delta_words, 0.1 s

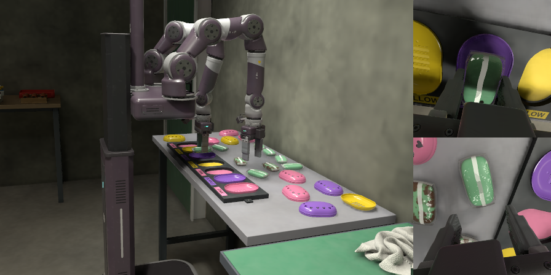R 192 441 1551, 0 100 0, -72 0 -69, 66. L -6 465 1739, 0 100 0, 32 0 -95, 49. Base. Camera 520, 1 23 97, 100 -3 0

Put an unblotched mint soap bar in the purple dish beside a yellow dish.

R right 15 down 22 near 16 ccw 1 L right 1 down 2 tipaway 0 close 4 B500500500
